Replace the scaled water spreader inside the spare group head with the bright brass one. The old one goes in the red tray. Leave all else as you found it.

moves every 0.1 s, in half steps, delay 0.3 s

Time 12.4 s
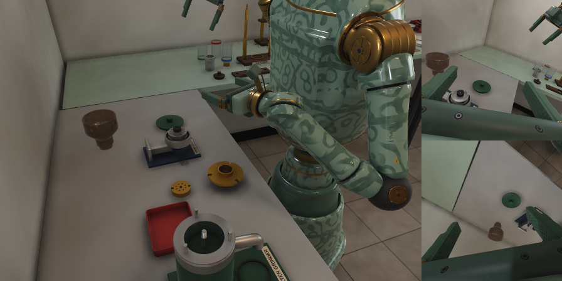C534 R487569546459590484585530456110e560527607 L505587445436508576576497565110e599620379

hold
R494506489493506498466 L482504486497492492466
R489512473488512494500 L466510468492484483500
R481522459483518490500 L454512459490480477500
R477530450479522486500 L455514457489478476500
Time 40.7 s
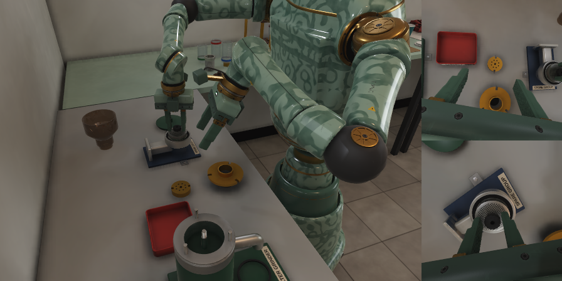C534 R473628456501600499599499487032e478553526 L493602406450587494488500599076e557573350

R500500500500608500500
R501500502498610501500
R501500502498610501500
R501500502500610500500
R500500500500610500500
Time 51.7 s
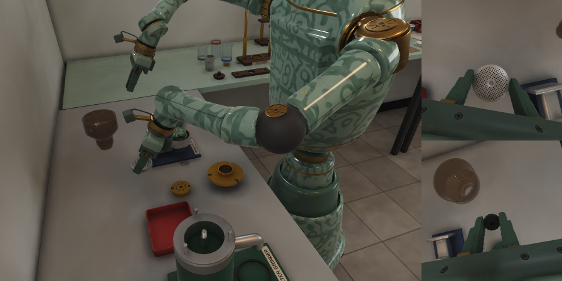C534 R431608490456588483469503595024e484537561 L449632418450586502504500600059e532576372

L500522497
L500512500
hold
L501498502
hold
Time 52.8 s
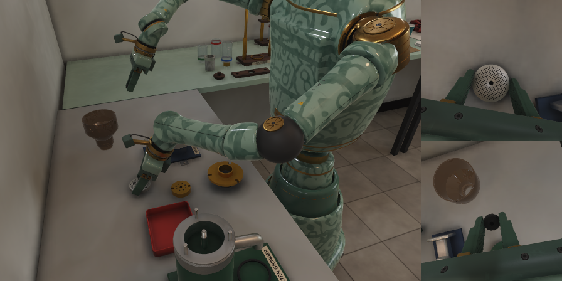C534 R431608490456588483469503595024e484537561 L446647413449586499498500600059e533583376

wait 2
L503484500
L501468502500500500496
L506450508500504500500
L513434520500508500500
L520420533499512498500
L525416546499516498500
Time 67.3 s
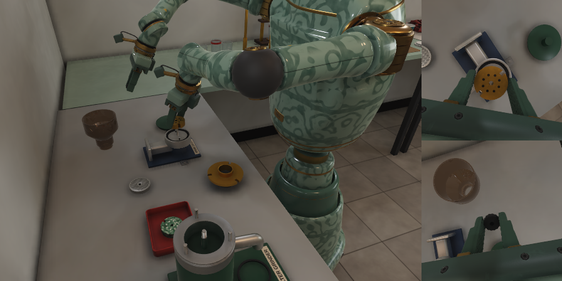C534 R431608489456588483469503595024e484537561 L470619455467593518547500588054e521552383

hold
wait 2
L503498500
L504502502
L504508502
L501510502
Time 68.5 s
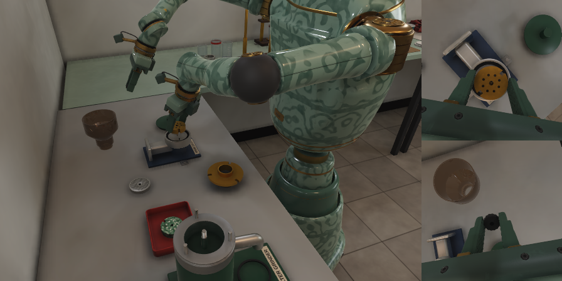C534 R431608490456588483469503595024e484537561 L470625457469593521554500584054e520555385

L503508500
L503510500
L503510500
L501508502
L501508502
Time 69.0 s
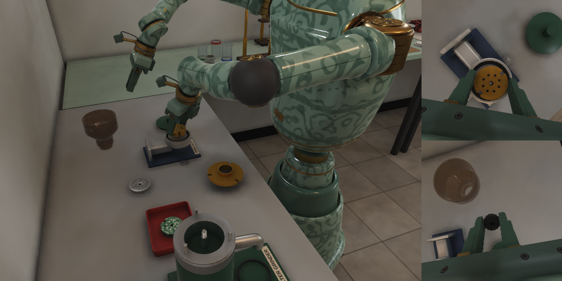C534 R431608489456588483469503595024e484537561 L470628457468593520554500584054e520557385

L503508500
hold
hold
hold
L501498502502500499515
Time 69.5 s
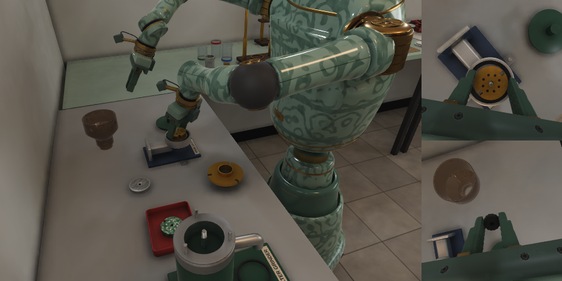C534 R431608490456588483469503595024e484537561 L470631457468593521554500584054e520559386

hold
L502500499500500500500
L502500499
hold
hold
L500490500
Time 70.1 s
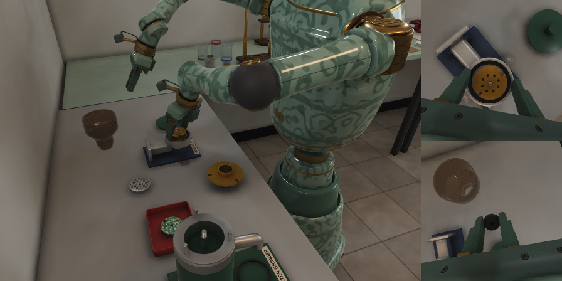C534 R431608490456588483469503595024e484537561 L470631458469593521554499584069e520559385

L500480500
L500472500
L499464496500498500510
L490456477500488503500
L476452455502476506500
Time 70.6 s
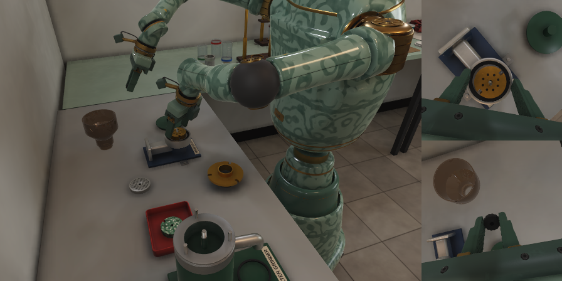C534 R431608490456588483469503595024e484537561 L470628458469593521554499584069e520558385

L464462429502472506500
L456478413500472507500
L450494405500472507500
L452508403500472507500
L456528408502470509500
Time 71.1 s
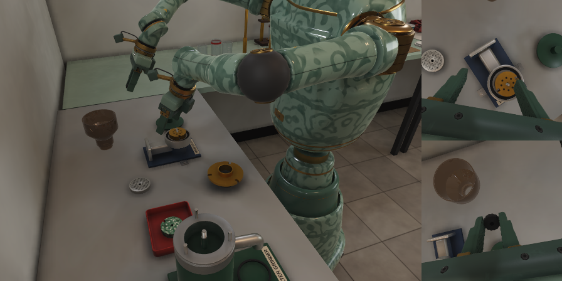C534 R431608490456588483469503595024e484537561 L464618446462591516539500592079e523552379

L459546416502468509500
L464562429502470509500
L473570445500472507500
L484562462501478504500
L490544477501486504500e499524506
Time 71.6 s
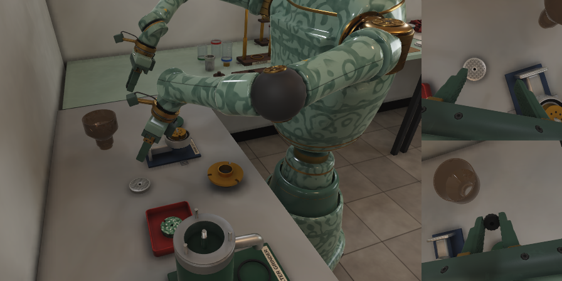C534 R431608490456588483469503595024e484537561 L452625421453588505512500599079e529556371

L496524491
L499506498500498503500
hold
hold
L497516502
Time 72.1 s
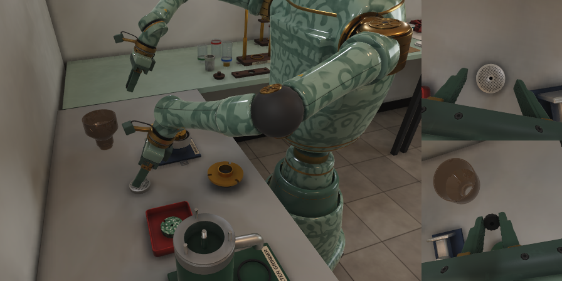C534 R431608489456588483469503595024e484537561 L448637413449586499498500600079e529565372

L491532504
L491536504499500498500
L494528502
L497524502
L500520500
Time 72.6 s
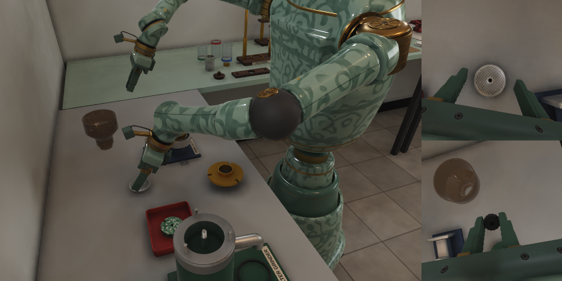C534 R431608490456588483469503595024e484537561 L447642414449586499497500600079e529568373

hold
L501502502
hold
hold
L502498499500500500476
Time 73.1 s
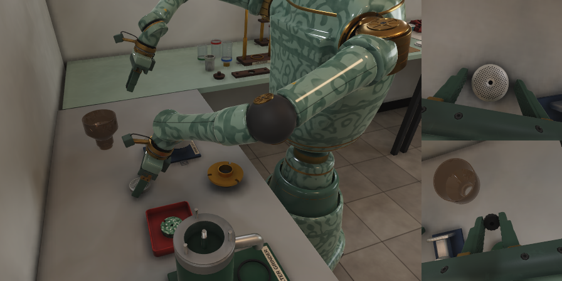C534 R431608489456588483469503595024e484537561 L446647414449586498497500600079e528572376

hold
hold
hold
hold
L500500500500500500494
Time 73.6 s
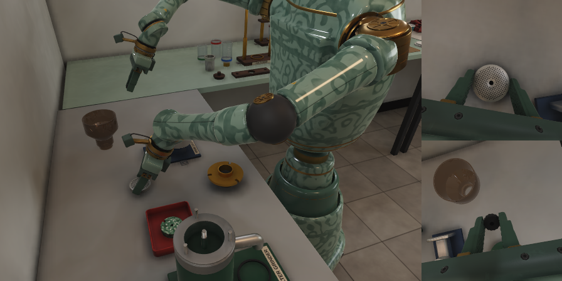C534 R431608490456588483469503595024e484537561 L446647414449586498497500600058e528572376

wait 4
L501488502
L501474502
L506452508501504502500
L512434519500508500500
L519420531500512500500
L524416542500516500500
L532424559500518500500
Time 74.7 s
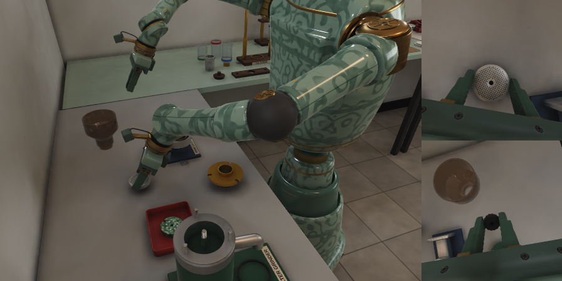C534 R431608490456588483469503595024e484537561 L447641415449586499499500600059e528569374

L540440573500518497500e490456507
L547462582500518497500
L552480589500516500500
L553492593500514500500
L550500590500512500500
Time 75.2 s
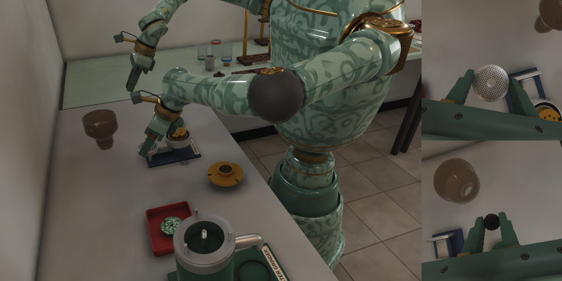C534 R431608489456588483469503595024e484537561 L453623426449586506511500599059e527556372

L545504579500512500500
L538508564502512499500
L525516539502510499500
L510524517
L501516504501502502500
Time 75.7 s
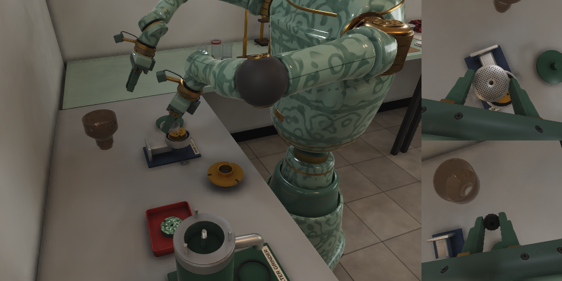C534 R431608490456588483469503595024e484537561 L467620452451586512526501597059e522554381

hold
L502500499
hold
hold
L500502500
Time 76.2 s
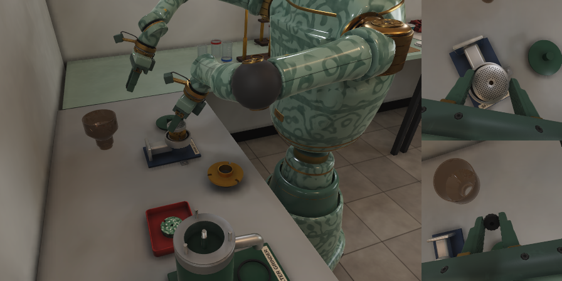C534 R431608490456588483469503595024e484537561 L470624457451586516530500595059e521558384

L501508502
L503510500
L503510500
L503510500
L501510502
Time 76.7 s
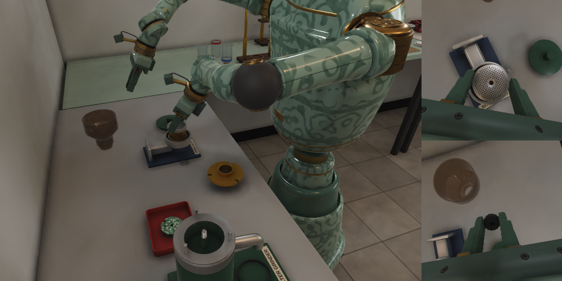C534 R431608490456588483469503595024e484537561 L470624457451586516530500595059e521558384

L500510500
L500498500
L501494502
hold
hold
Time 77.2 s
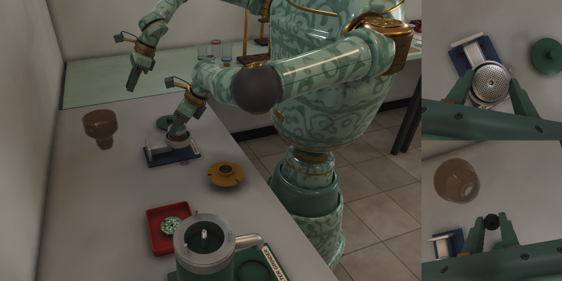C534 R431608489456588483469503595024e484537561 L470627457451586515530500595059e521560384

hold
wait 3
L500498500500498500500
L500500500
L500506500
L500510500
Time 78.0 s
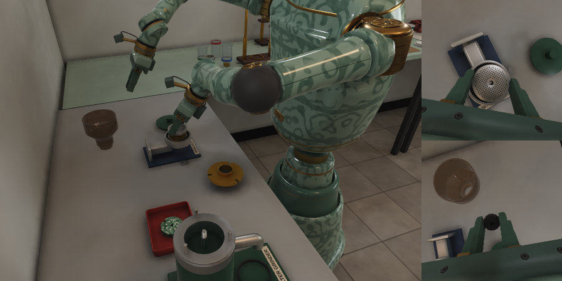C534 R431608490456588483469503595024e484537561 L470627457451586515530500595059e521560384

L500498500
hold
hold
hold
hold
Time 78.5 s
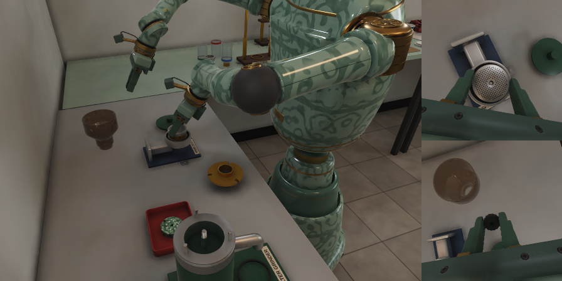C534 R431608490456588483469503595024e484537561 L470627457451586515529500596059e521560384

hold
hold
L503496500
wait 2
L501504502
L501508502
L503508500
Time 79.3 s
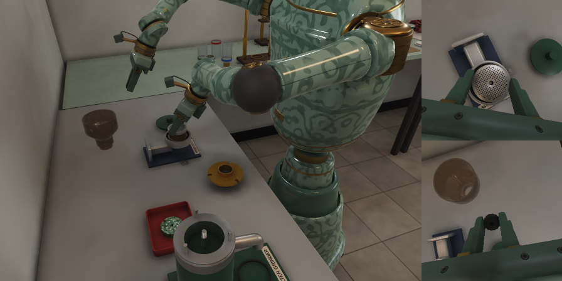C534 R431608490456588483469503595024e484537561 L470626457451586515529500596059e521560384

L501498502
hold
hold
hold
hold
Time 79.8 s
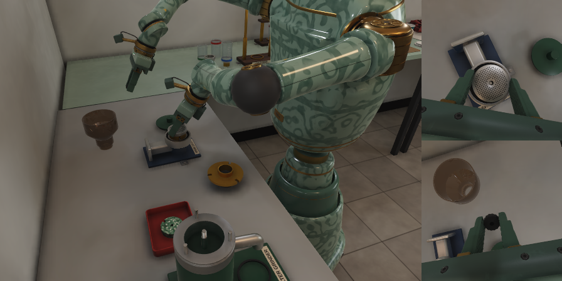C534 R431608489456588483469503595024e484537561 L470627457451586515529500596058e521560384

hold
L502498499
L502496499
L502496499500498500500
L500502500
L500506500
L503508500
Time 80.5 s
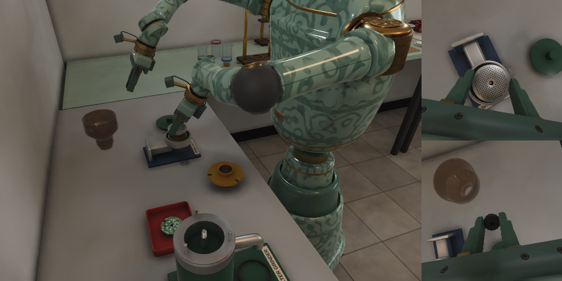C534 R431608490456588483469503595024e484537561 L470626457451586515529500596058e521560384

L503510500
L501508502
L501508502
L501508502
L501506502
